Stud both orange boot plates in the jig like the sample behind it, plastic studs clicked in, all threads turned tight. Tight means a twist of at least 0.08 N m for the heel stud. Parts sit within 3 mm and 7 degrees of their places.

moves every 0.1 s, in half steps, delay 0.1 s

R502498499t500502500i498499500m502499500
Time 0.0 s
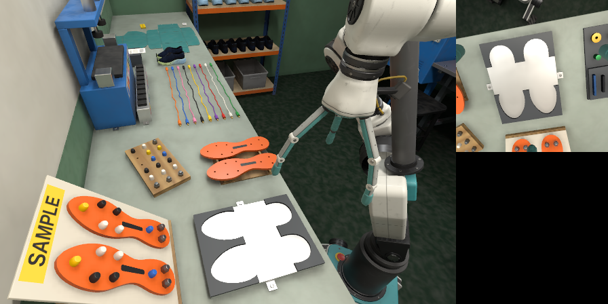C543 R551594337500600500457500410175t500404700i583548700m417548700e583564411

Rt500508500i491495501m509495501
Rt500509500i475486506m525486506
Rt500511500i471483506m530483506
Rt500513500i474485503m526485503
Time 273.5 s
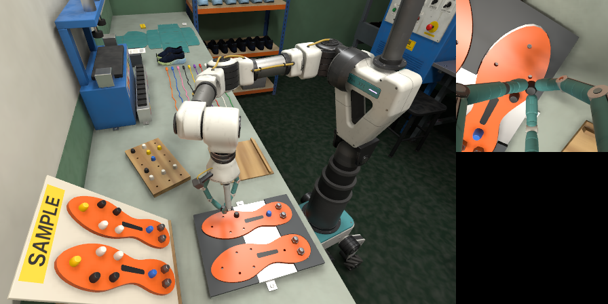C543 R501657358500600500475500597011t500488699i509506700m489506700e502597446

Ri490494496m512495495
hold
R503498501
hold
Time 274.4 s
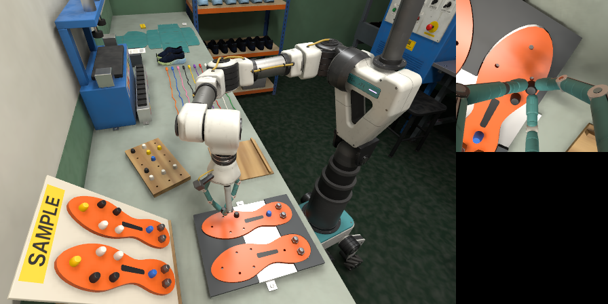C543 R502658358500600500475500597011t500487699i510505700m490506699e502598446

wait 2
R502502499
R502506499
R502510499i489495496
R503510498
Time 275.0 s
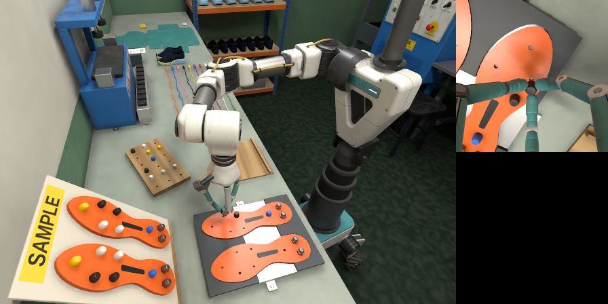C543 R501659358500600500475500597011t500487699i510505700m490506699e502598446

R503510498
R503510498
R502512499
R502512499
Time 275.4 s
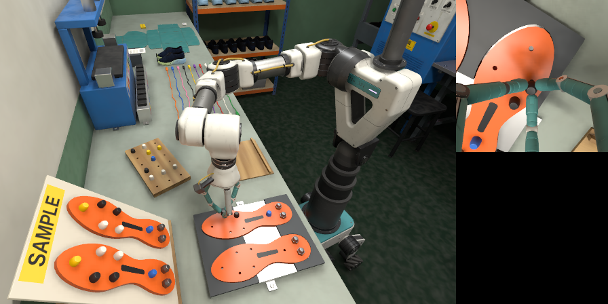C543 R501661358500600500475500597011t500488699i510505700m490506699e502599446

R503512501
R503510501
R503510501
R502510499
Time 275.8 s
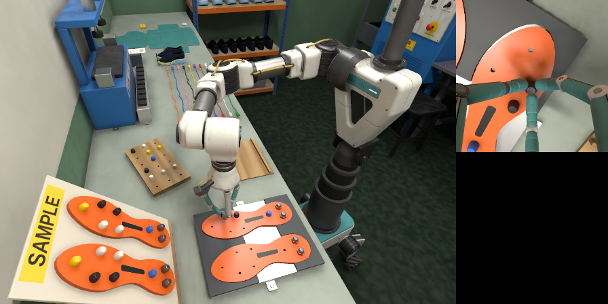C543 R501664358500600499475500597011t500488699i510505700m490506699e502601447

R502508499
hold
hold
R504502499t500517494i477488489m522487490
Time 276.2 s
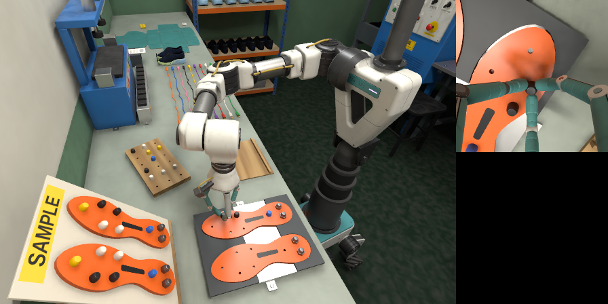C543 R501665358500600499475501597011t500487699i510505700m490506699e502601447

R504504499t500530486i461478477m539478478
R504508499t500540479i450472465m549472466
R503512501m549472466
R503516501t500537482m548471467
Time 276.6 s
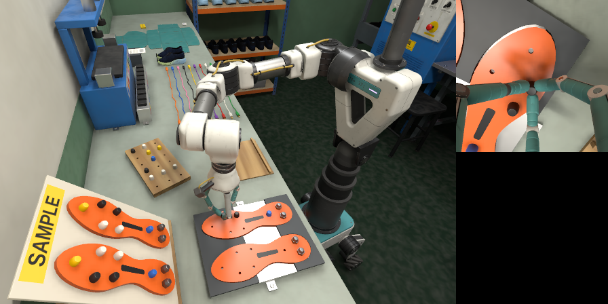C543 R501665358500600499475501597007t500490697i509505698m491506698e502601447

R503522501t500536482
R503526501i450473466
R503530501
R503534501t500538481i451472467
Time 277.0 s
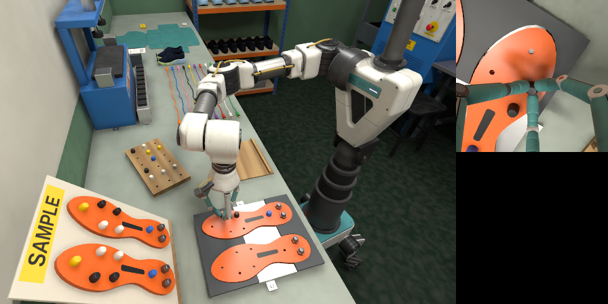C543 R501665357500600499475501597007t500490697i509505698m491506698e503602447

R503536501
hold
R501534502
R501522502
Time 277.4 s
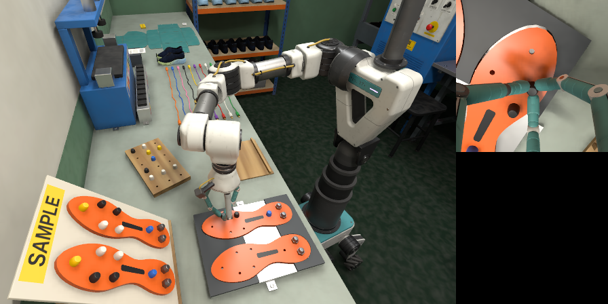C543 R502665357499600499475501597008t500491697i510505698m492507697e503602446

R501512502
R501504502
R501500502
hold
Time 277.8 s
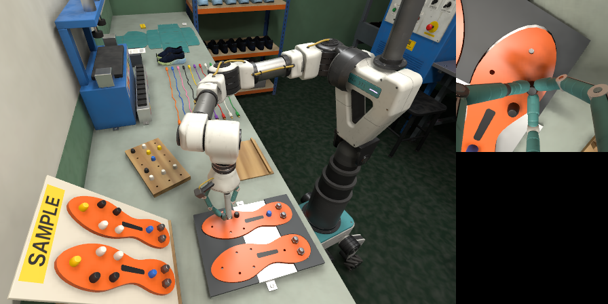C543 R501665357500600499475501597007t500491697i509504698m492506697e503602446

hold
R503498501
hold
hold
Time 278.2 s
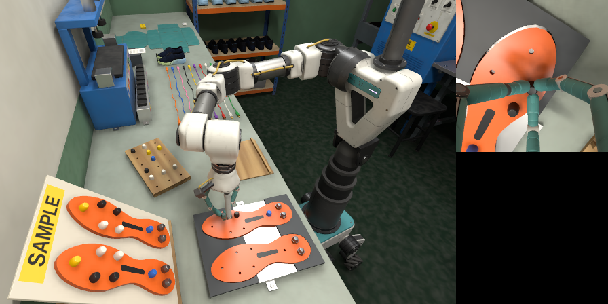C543 R501665357500600500475500597006t500491697i509504698m492506698e503601446

hold
Rt500532484i457476473m541475474
Rt500514495i481489492m518489492
Rt500499500i500500501m500500501
Rt500499500i501500500m499500500
Rt500499499i501501499m499501499
Rt500499499i501501499m499501499
Rt500497500i503502500m497502500
Rt500493502i506505501m494503501
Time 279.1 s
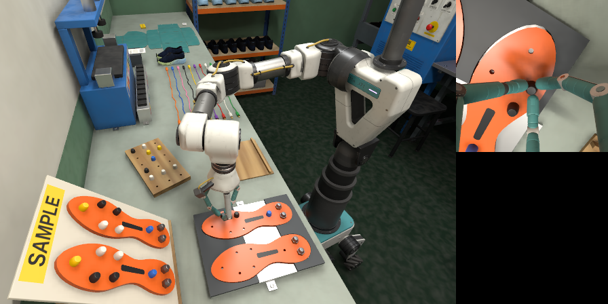C543 R501665358500600500475500597013t500487697i512505699m489508698e502601447

Rt500493502m495502501
Rt500497502
Rt500499501m498500501
R502494499
R503486501
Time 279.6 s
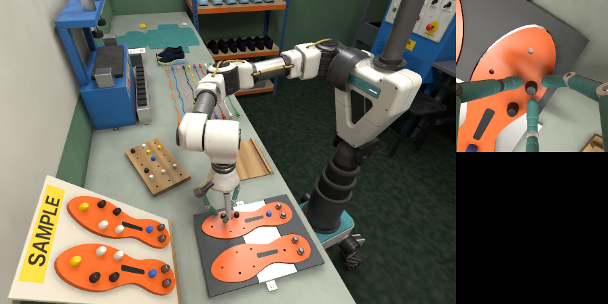C543 R501665358500600500475500597027t500480699i517510700m483510699e502601447

R498470504
R492456513
R469452533
R447458557
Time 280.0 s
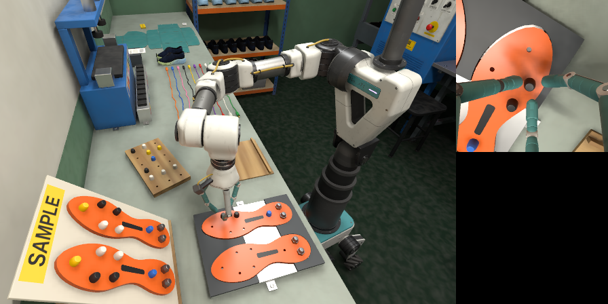C543 R501661358500600500475500597027t500480699i518510700m482510700e502599447

R420472582
R403484600
R391490611
R389494615
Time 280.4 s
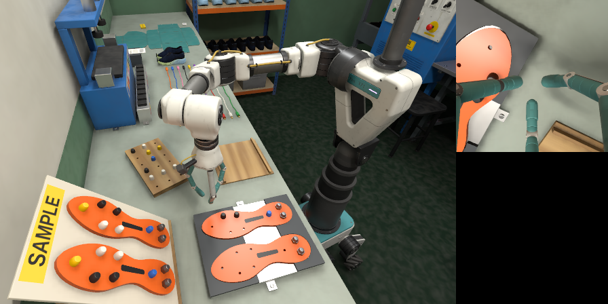C543 R488656371500600499475501597027t500480699i518510700m482510700e500597459

R387496616
R389498615503498501500
R389498615
R389498615
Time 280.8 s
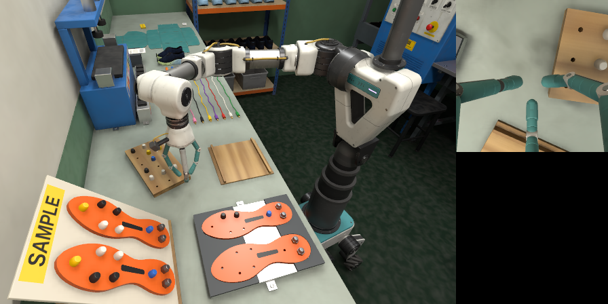C543 R468655391500600499475501597027t500480699i518510700m482510700e498596474

R390498616
R390498616
R396500608
R407502598
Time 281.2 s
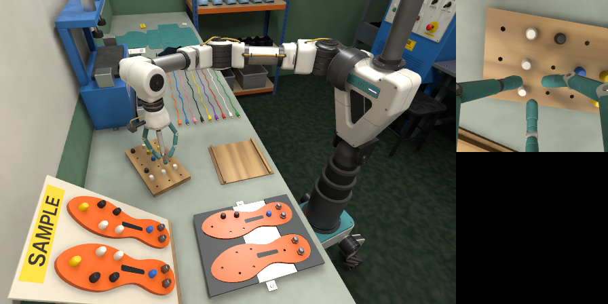C543 R449655411501600500474500597027t500480699i518510700m482510700e499595484

R422504581
R438508565
R460512541
R479516523
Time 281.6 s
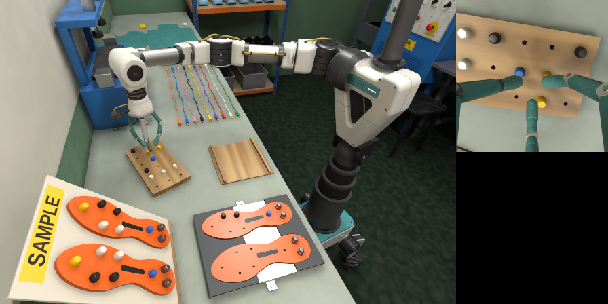C543 R434656426501600500474500597027t500480699i518510700m482510700e499594486

R496514508
hold
hold
hold
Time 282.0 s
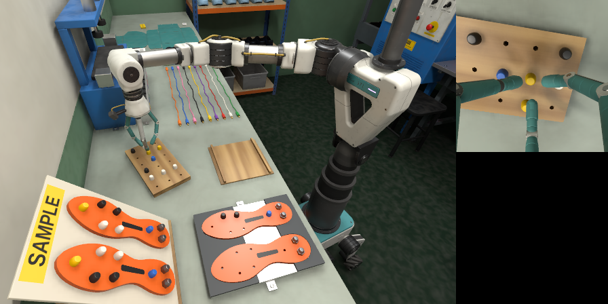C543 R430659430500600500474500597027t500480699i518510700m482510700e499595487

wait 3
R503496498
hold
hold
R505508497
R505520497
R505528497
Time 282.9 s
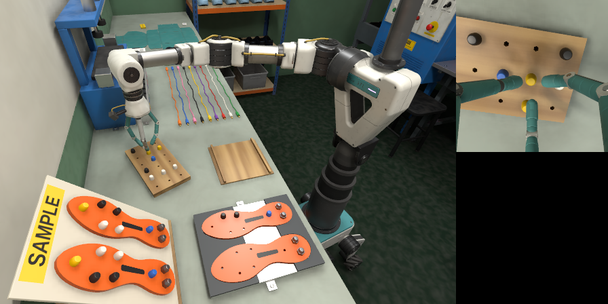C543 R431659429500600500474500597027t500480699i518510700m482510700e499595486

R503528498
R503522498
R503516498
R503508498
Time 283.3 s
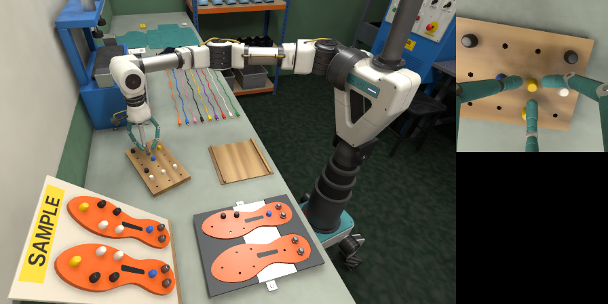C543 R431665429500600500474500597027t500480699i518510700m482510700e499597486

hold
hold
hold
R503498501t500505500i496497500m504497500
hold
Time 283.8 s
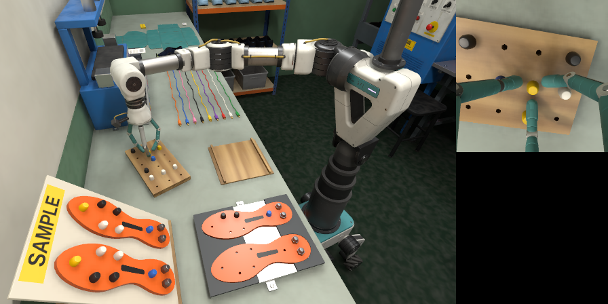C543 R431666429500600500474500597027t500480699i517510700m483510700e499598486

Rt500505500i495497500m505497500
Rt500505500i495498500m505498500
Rt500505500i495498500m505498500
Rt500501500i499500500m501500500
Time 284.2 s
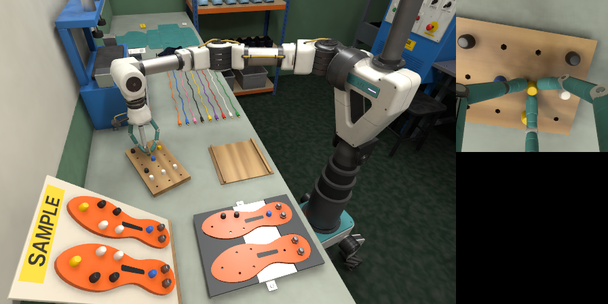C543 R431666429500600500474500597014t500487700i512507700m488507700e499598487

Rt500503498i494496497m506496497
Rt500507497i489493495m511493495
Rt500508497
Ri490495496
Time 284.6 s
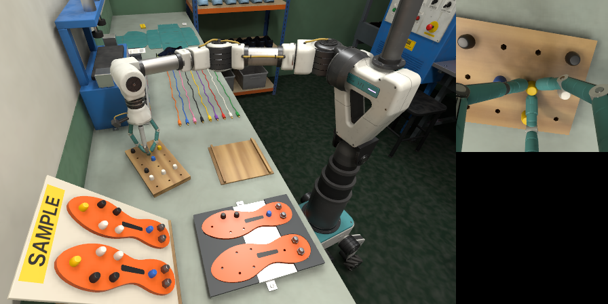C543 R431666429500600500474500597011t500488699i511506699m489506699e499598487

R503492498
R503486498
R505472497
R508454494
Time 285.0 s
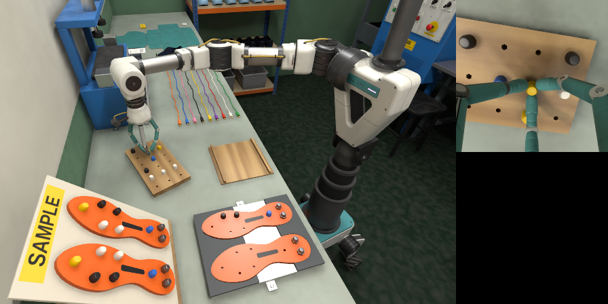C543 R431665429500600500474500597011t500488699i511506699m489506699e499598486

R522446478
R543448452
R567460420
R588474394
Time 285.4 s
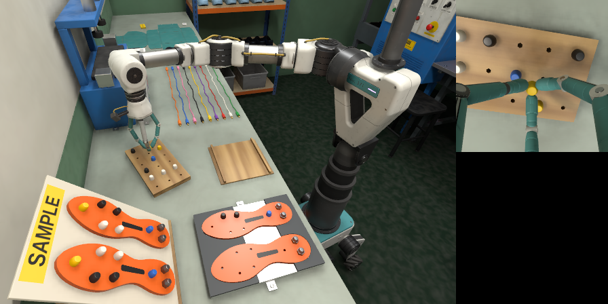C543 R435657424500600500474500597011t500488699i511506699m489506699e499594486

R599484379
R608492373
R609496372
R608498370499500498500
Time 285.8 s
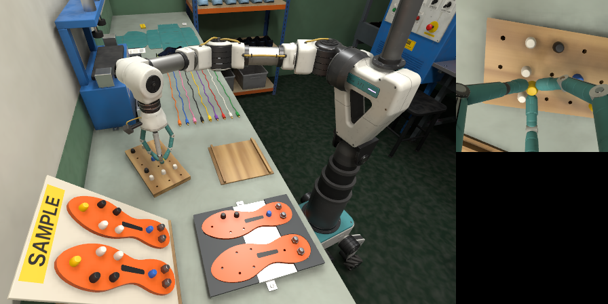C543 R451655403499600501474499597011t500488699i511506699m489506699e499594479

R608498370
R607498369
R605498370
R604498368
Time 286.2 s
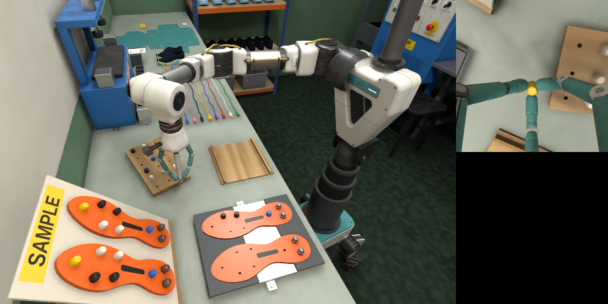C543 R470655381500600500474500597011t500488699i510506699m489506699e499595466

R599498374
R590498382
R576500401497500499500
R563504417
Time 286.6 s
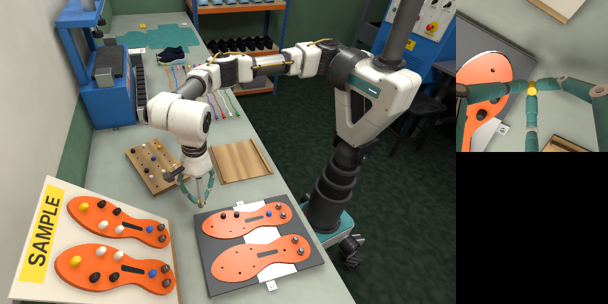C543 R486655360500600501474500597011t500488699i510506699m489506699e502595448

R545510441
R529516464
R514514486
R507508496
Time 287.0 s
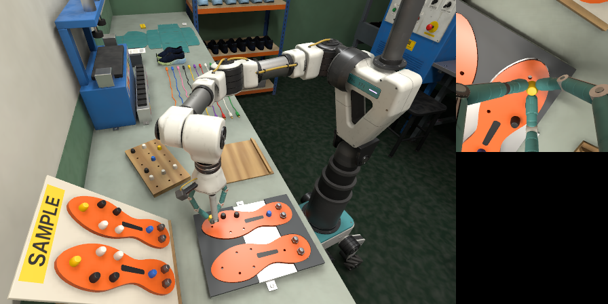C543 R493657350501600500474500597011t500488699i510506699m489506699e505596438

hold
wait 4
R503498501501500502500
hold
hold
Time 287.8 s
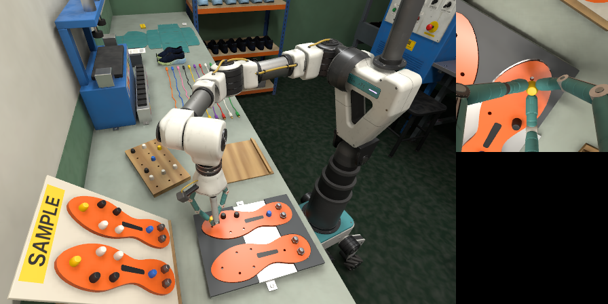C543 R493658349500600499474501597011t500488699i510506699m489506699e505596438

R502498499
hold
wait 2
R503502498
R503508498
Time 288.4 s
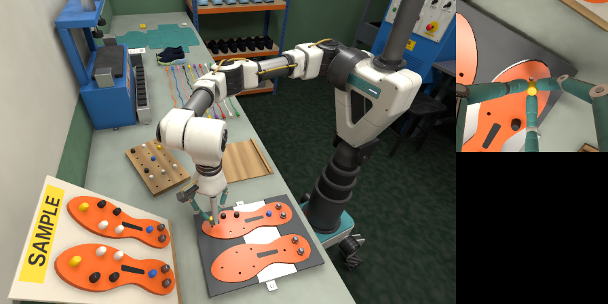C543 R493658350500600500474500597011t500488699i510506699m489506699e505596438

R503512498
R503512498
R503510498
R504512499
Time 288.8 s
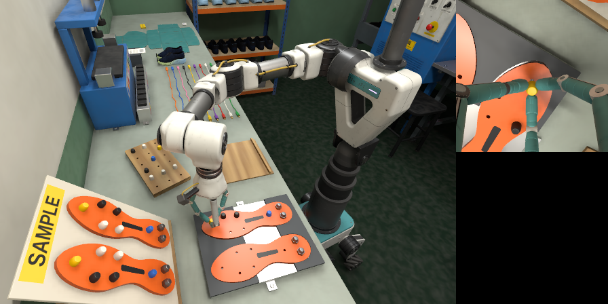C543 R493660349500600500474500597011t500488699i510506699m489506699e505597437

R503512501
R503512501
R502512499
R502512499
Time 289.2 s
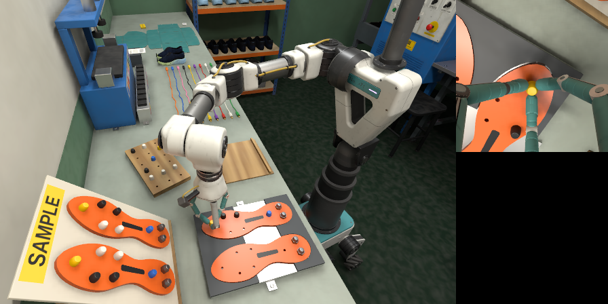C543 R493663349500600500474500597011t500488699i510506699m489506699e505598437

R502512499
R503510501
hold
hold
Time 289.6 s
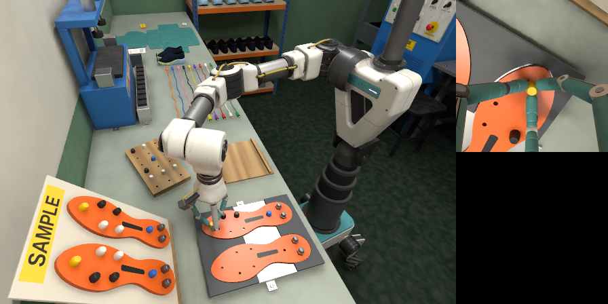C543 R493665349500600500474500597011t500488699i511506699m489506699e505600438

hold
R503502498t500517494i478487490m523487489
Rt500530486i462478478m539478477
R502506499t500540479i451472467m550472466
R503510501
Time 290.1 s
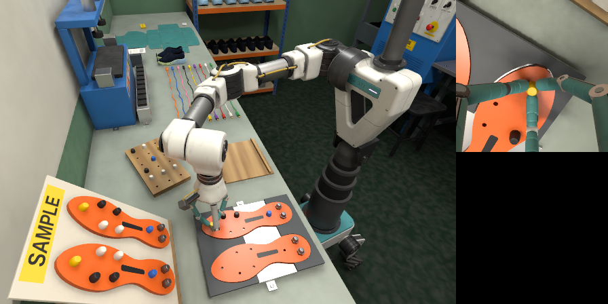C543 R493665349500600500474500597009t500490698i510505699m490506699e505600438

R503516501t500537482i451472467m549471467
R503520501t500536482
R503526501m548469467
R501530502
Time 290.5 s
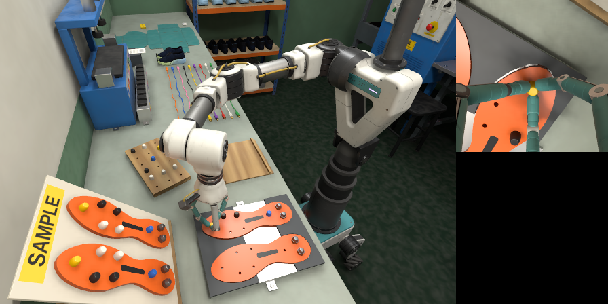C543 R493665349500600499474501597008t500491697i510505698m491507698e505600438

R501534502t500537481m548471468
R501534502
hold
R501532502
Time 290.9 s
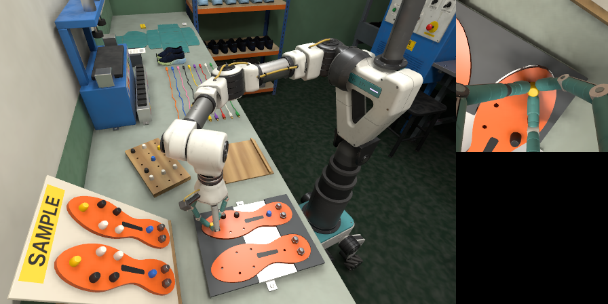C543 R493666349499600499474501597008t500492696i510505698m491507698e506600437

R501522502
R501510502
R501504502
R502498503
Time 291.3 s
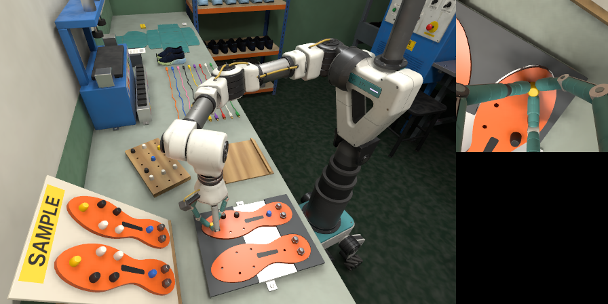C543 R493666349500600499474501597008t500492696i510505698m491507698e506600437

hold
hold
hold
R503498501
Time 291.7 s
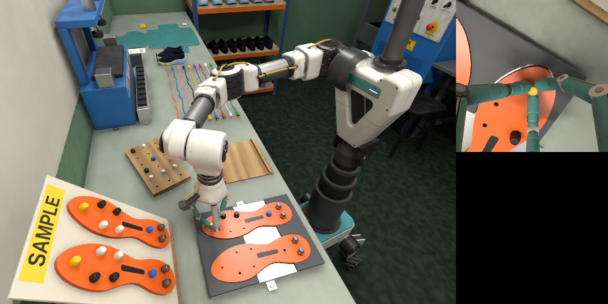C543 R493665349500600500474500597007t500492696i510505698m491507698e506600437

hold
hold
hold
R503498501
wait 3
Rt500526488i464480480m535479480
Rt500508497i489494496m511493496
Rt500499500i501500500m499500500
Rt500499500i501501500m499501500
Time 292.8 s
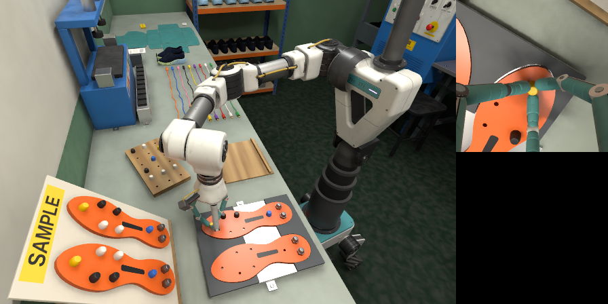C543 R493665349500600500474500597009t500491696i511505699m491507699e505600437

Rt500499500i501501500m499501500
Rt500499500i501501500m499501500
Rt500497500i502502500m498502500
hold
Ri502501500m498501500
Rt500498501i503502500m497501500
Rt500496502m496501500
Rt500495502
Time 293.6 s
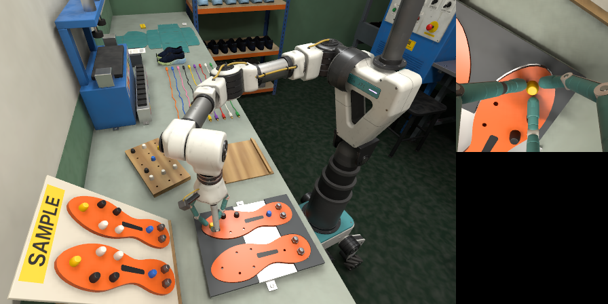C543 R493665349500600500474500597020t500485697i515508699m486510699e505600438

R503496498
R503492501i501501501m499500501
R501484502
R498468508t500499500
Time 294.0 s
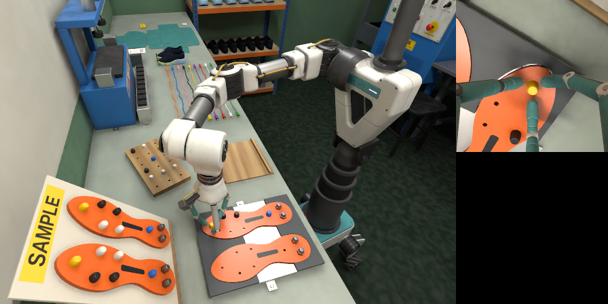C543 R493665349500600500474500597027t500481699i517510699m483511699e505599437

R492454520
R476452547
R459462575
R441476606
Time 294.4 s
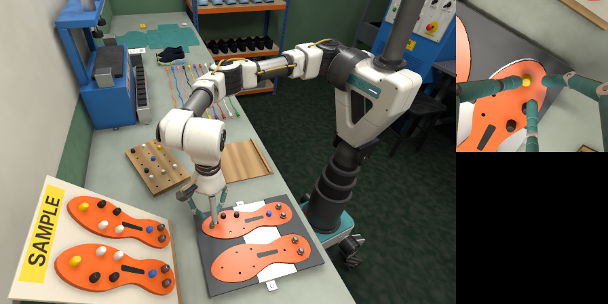C543 R492659352500600500474500597028t500480699i518510700m482511700e504596441

R432486625
R425492636
R423496638
R423498638502500499500
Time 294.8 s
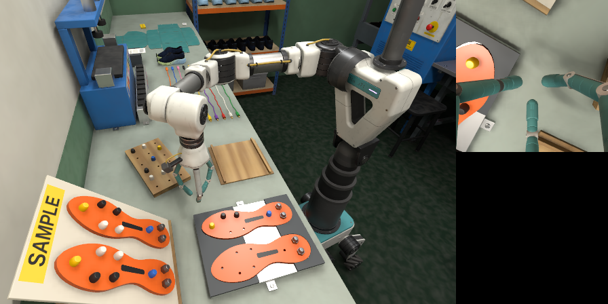C543 R480655372500600499474501597028t500480699i518510700m482511700e499596459

R426498634
R432500625
R440502612
R452506590
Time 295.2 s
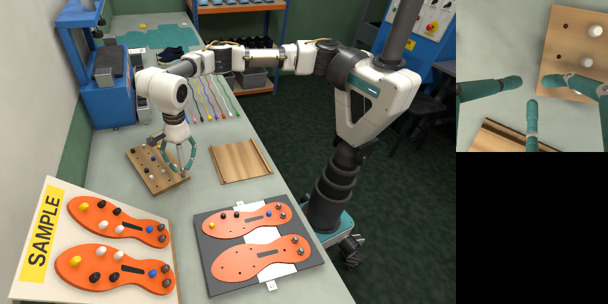C543 R466656396500600499474501597028t500480699i518510700m482511700e499596478

R462508569
R477514542
R490518521
hold
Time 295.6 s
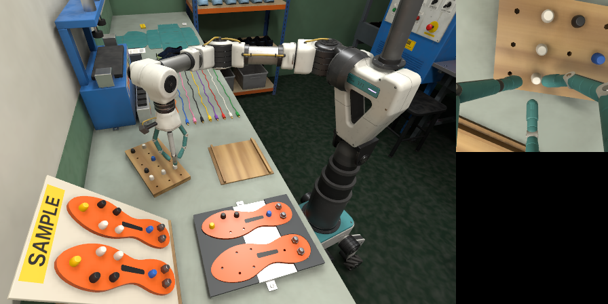C543 R459657409500600500474501597028t500480699i518510700m482511700e500597488

hold
hold
R503500498
R503510498
